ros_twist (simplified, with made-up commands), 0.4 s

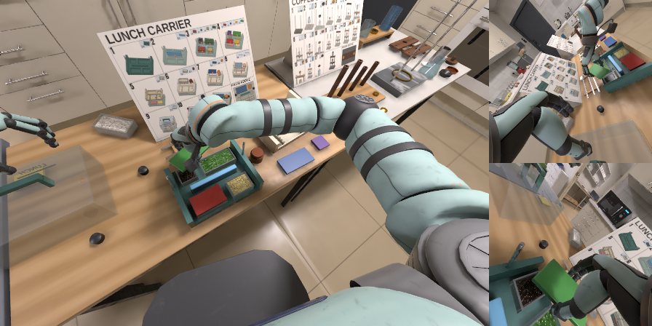R 478 23 86, 1 1 -100, 78 63 1, 47, tips 12 7 104, 17 66 105, 3 66 105. L 450 277 213, 0 -1 -100, -67 75 0, 57, tips 13 -4 105, 18 -74 105, 4 -74 105. Base. Camera 181 -21 507, 47 -19 -86, -28 -96 6

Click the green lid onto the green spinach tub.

right_twist: {linear: {x: -0.016, y: -0.123, z: -0.003}, angular: {x: 0.00, y: 0.00, z: -0.72}}
right_gripper: {position: 0.032}
right_thumb: {thumb_x: 0.000, thumb_y: 0.000, thumb_z: 0.000}
right_index: {index_x: 0.000, index_y: 0.000, index_z: 0.000}
right_middle: {middle_x: 0.000, middle_y: 0.000, middle_z: 0.000}
left_twist: {linear: {x: 0.000, y: 0.000, z: 0.000}, angular: {x: 0.00, y: 0.00, z: 0.00}}
left_gripper: {position: 0.057}
left_thumb: {thumb_x: 0.000, thumb_y: 0.000, thumb_z: 0.000}
left_index: {index_x: 0.000, index_y: 0.000, index_z: 0.000}
left_middle: {middle_x: 0.000, middle_y: 0.000, middle_z: 0.000}
cmd_vel: {linear: {x: 0.000, y: 0.000}, angular: {z: 0.000}}
